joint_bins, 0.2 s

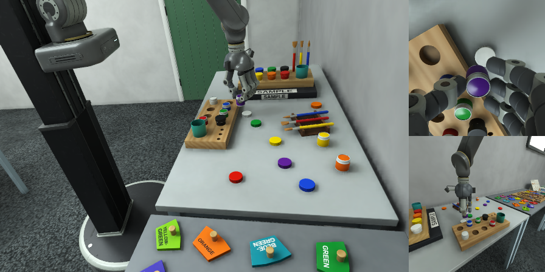R joints 13 56 18 96 -38 38 56, 628 4 100, 0 0 -100, 72 -70 0, 29, tips 0 -25 176, 30 20 177, 0 27 179, -30 22 177. Torso joints 918. Base. Camera 549 -961 530, -8 84 -53, 99 0 -14

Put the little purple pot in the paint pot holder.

120 122 131 141 122 123 120 23 128 128 128 128 128 128 128 128 128 128 128 128 128 128 128 128
